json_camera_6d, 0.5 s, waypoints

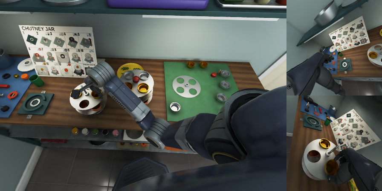R -234 -15 637, 0 54 84, -73 -57 37, 32, tips 15 14 124, 15 78 125, 6 45 62, -10 42 56, -22 42 51. L -511 -33 332, 0 54 84, 38 78 -50, 96, tips 15 12 123, 21 -106 124, 4 -106 125, -13 -107 122, -28 -104 102. Base. Head -22 57. Camera 656, 0 -54 -84
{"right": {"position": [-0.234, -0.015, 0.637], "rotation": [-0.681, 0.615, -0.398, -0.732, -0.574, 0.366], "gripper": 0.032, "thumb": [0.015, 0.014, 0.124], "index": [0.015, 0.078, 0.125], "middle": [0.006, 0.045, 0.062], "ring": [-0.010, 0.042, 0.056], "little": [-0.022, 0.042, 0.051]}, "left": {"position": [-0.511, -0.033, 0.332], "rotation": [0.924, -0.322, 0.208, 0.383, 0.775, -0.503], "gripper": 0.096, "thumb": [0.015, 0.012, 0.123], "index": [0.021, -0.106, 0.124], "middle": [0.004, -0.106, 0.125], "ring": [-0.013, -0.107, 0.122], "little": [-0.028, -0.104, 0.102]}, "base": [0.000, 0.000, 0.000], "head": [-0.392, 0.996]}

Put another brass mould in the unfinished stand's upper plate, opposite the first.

{"right": {"position": [-0.234, -0.013, 0.643], "rotation": [-0.681, 0.615, -0.398, -0.732, -0.575, 0.365], "gripper": 0.036, "thumb": [0.015, 0.011, 0.124], "index": [0.015, 0.081, 0.126], "middle": [0.006, 0.044, 0.063], "ring": [-0.011, 0.042, 0.056], "little": [-0.021, 0.041, 0.051]}, "left": {"position": [-0.510, -0.033, 0.332], "rotation": [0.924, -0.321, 0.208, 0.383, 0.776, -0.502], "gripper": 0.096, "thumb": [0.015, 0.012, 0.123], "index": [0.021, -0.106, 0.124], "middle": [0.004, -0.106, 0.125], "ring": [-0.013, -0.107, 0.122], "little": [-0.028, -0.104, 0.102]}, "base": [0.000, 0.000, 0.000], "head": [-0.392, 0.996]}
